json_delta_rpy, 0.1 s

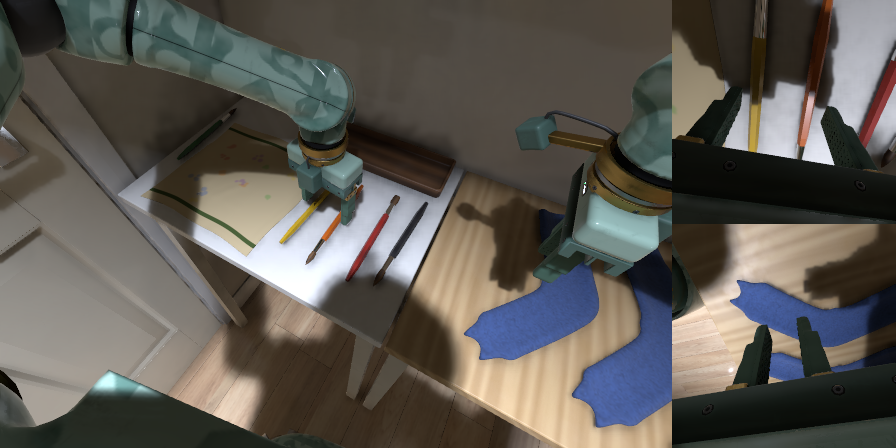R 431 -149 941, 0 -1 -100, 98 -19 0, 26. L 510 155 827, 0 -1 -100, -33 -94 1, 78. Base. Head 19 54. Camera 182 24 1257, 55 19 -81, 33 -95 0

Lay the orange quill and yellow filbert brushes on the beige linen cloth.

{"left": {"position": {"x": -0.1, "y": -0.2, "z": -5.3}}}
